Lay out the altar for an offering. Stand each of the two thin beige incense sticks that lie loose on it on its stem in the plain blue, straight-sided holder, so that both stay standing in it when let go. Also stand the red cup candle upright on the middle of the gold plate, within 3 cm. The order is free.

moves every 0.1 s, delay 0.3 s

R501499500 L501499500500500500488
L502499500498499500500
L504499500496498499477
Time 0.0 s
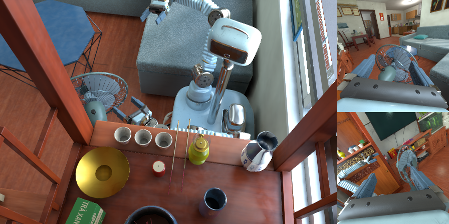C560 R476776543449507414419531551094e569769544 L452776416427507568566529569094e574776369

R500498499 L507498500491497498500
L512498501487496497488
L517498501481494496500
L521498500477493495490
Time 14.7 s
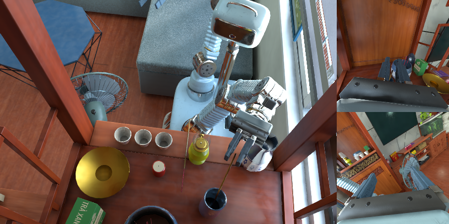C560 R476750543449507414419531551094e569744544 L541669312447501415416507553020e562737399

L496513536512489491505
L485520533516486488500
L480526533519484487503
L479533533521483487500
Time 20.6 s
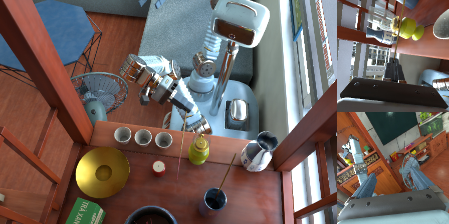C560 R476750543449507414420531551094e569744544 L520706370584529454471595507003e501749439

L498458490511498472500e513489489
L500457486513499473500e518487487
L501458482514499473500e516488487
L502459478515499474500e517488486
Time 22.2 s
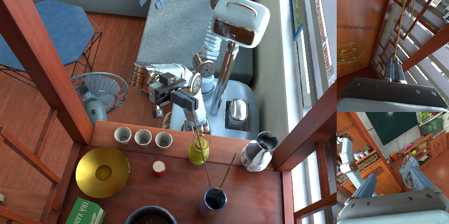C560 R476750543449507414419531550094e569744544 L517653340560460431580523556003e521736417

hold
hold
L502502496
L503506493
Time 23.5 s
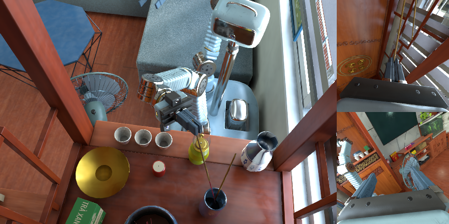C560 R476750543449507414419531550094e569744544 L521661326556467424583512555003e526735415

L513513472513500506500
L511513477511500505500
L510511481509500504500
L507509487506500502500
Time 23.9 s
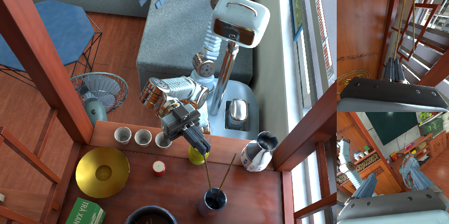C560 R476750543449507414419531550094e569744544 L525666314557487419582507557003e525735400

L505506492504500501517
hold
hold
hold
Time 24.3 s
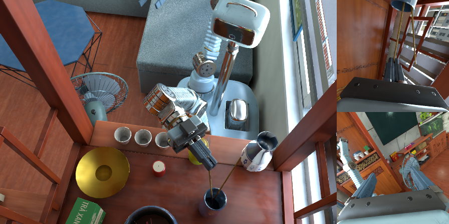C560 R476750543449507414419531550094e569744544 L529671307558500418582505557003e524737389

hold
hold
hold
hold
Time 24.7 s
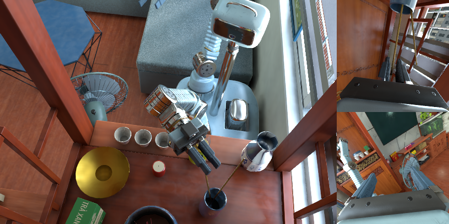C560 R476750543449507414419531550094e569744544 L529672306557502418582504557020e524737388

hold
L501499501
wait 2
L501499499
hold
L501499500
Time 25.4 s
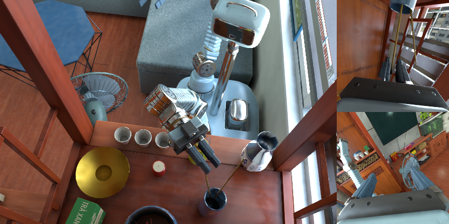C560 R476750543449507414419531550094e569744544 L529671307557502418582504557020e524737388

L499498504
L495498511
L489498520500500501500
L483499528499500502500
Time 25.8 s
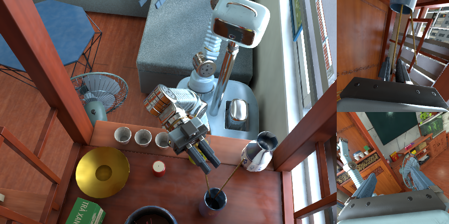C560 R476750543449507414419531550094e569744544 L529672307557502418582504557020e524737388

L479501533498500504500
L477505533498501508500
L478510527496503515500
L481514519495503520509
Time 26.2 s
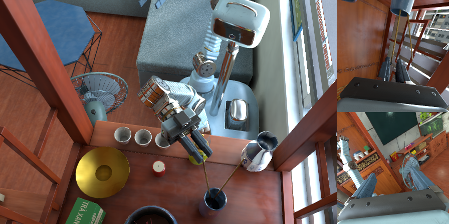C560 R476750543449507414420531551094e569744544 L524671315557502418582506557020e522736393

L483517511494503525500
L485519506494503528513
L486520504493503530500
L487519504493502530507
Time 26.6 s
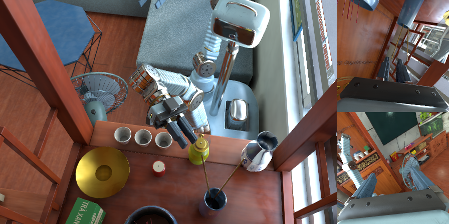C560 R476750543449507414420531551094e569744544 L515676325554508416580526554028e521736401

L488519504494501530500
L489519504495501530506
L490518504496500530500e512498504
L491518504496499531507e512498503
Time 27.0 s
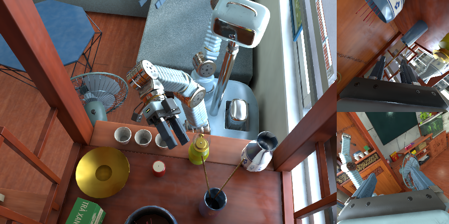C560 R476750543449507414420531550094e569744544 L509684327546519413564561547042e522735405

L492517503497498531500
L493516504497498531507
L494515504498498530500
L495514504498497530504
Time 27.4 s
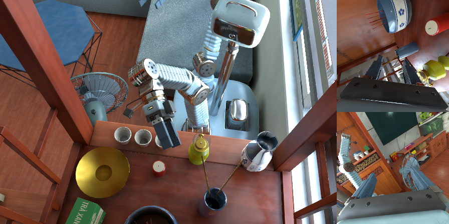C560 R476750543449507414419531550094e569744544 L504691329536530412534584542055e527734407

L495513504499496530500
L496513504500496531500
L496512503500496530500
L497511503501495530500
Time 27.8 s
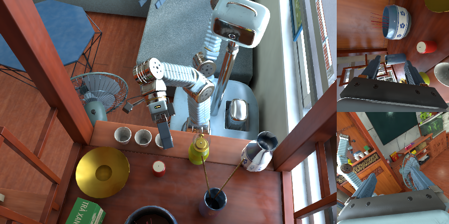C560 R476750543449507414419531550094e569744544 L501697331525538411495592539066e531734410

L497510502502495530500
L497509502502495530500
L498509501503495530500e509501510
L498509501504494530500e499502519
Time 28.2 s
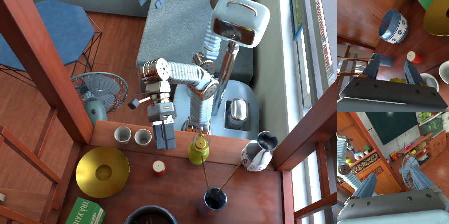C560 R476750543449507414419531550094e569744544 L499702332513546412456582537066e536734413

L498507501505494529500e483504529
L497507501505493529500e470506532
L497506500506493529500e463508526
L496506499506494529497e462509518
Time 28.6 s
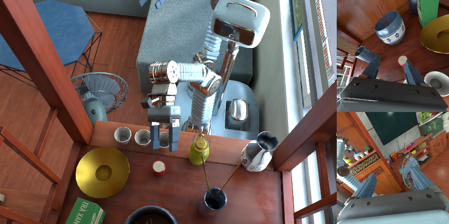C560 R476750543449507414419531550094e569744544 L498706333500552415425556535066e539734417

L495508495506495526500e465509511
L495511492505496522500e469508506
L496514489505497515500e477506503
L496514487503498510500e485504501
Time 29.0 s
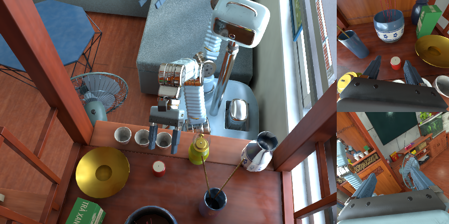C560 R476750543449507414420531551094e569744544 L497709333486555418407521529063e526737427

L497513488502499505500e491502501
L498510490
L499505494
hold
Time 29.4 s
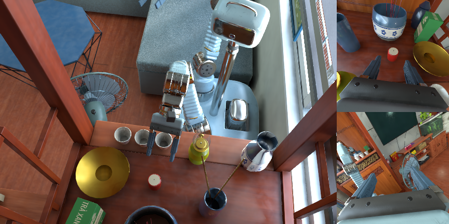C560 R476750543449507414420531551094e569744544 L495715329479556420403500526063e516740429

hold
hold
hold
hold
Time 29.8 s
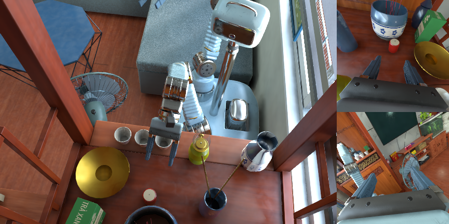C560 R476750543449507414419531550094e569744544 L494717327479556420403500526063e515740429

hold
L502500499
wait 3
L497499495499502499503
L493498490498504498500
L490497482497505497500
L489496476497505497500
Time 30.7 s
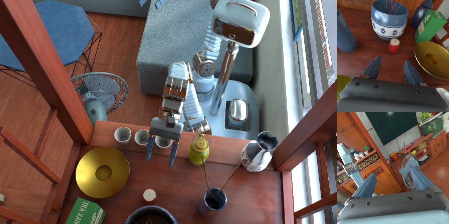C560 R476750543449507414419531550094e569744544 L494717327479556420403500526063e515740429

L489497468497505499500
L490498464498504501500
L495499465499502503497
L499500471501500504500
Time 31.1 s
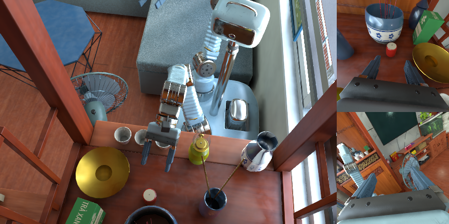C560 R476750543449507414419531550094e569744544 L491716321476555420405504531066e515739425

L501502480501499504500
L501502487500498503500
L500501493
hold
